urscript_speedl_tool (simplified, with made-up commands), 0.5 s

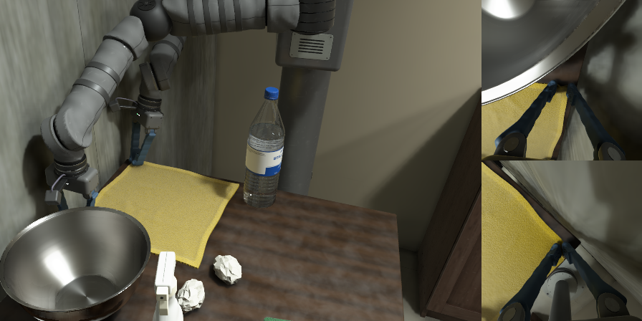R -248 706 1050, -22 96 -17, -60 0 80, 3. L -326 706 765, -5 100 1, -97 -5 24, 22. Camera 1464, 4 55 84, 100 -7 0

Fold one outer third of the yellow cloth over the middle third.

right: speedl(in_tool([0.003, -0.006, 0.001, 0.00, 0.00, 0.00]), a=5)
right: rq_move(243)
left: speedl(in_tool([0.000, -0.005, 0.002, 0.01, 0.00, 0.00]), a=5)
left: rq_move(242)
